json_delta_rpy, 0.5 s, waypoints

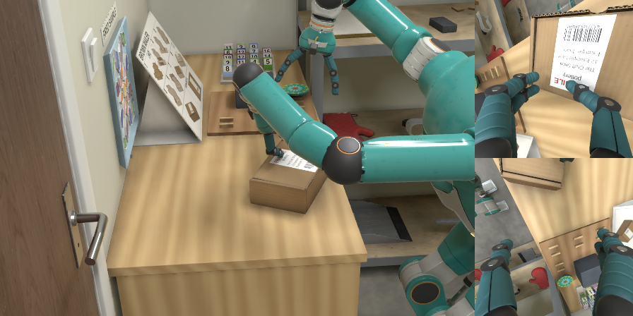R 410 -245 187, 21 -6 -98, 93 -30 22, 126, tips 0 -75 146, 12 75 146, -12 74 147. L 498 -98 93, -35 -33 -88, 36 81 -45, 41, tips 0 27 144, 12 -30 146, -12 -31 147. Base. Camera 699 1240 801, -6 -87 -48, -100 9 -4

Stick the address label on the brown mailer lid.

{"right": {"position": {"x": 1.0, "y": -0.2, "z": -0.4}, "thumb": {"thumb_x": 0.0, "thumb_y": 0.0, "thumb_z": -0.1}, "index": {"index_x": 0.0, "index_y": -1.1, "index_z": 0.0}, "middle": {"middle_x": 0.0, "middle_y": -0.8, "middle_z": 0.0}}, "left": {"position": {"x": 3.7, "y": 18.5, "z": 33.6}, "rotation": {"roll": -0.2, "pitch": 0.3, "yaw": 0.0}, "grip": 0.53, "thumb": {"thumb_x": 0.0, "thumb_y": 15.9, "thumb_z": 1.7}, "index": {"index_x": 0.0, "index_y": -5.4, "index_z": 0.0}, "middle": {"middle_x": 0.0, "middle_y": -5.3, "middle_z": 0.0}}, "base": {"forward": 0.0, "left": -0.1, "turn_left": 0.0}}
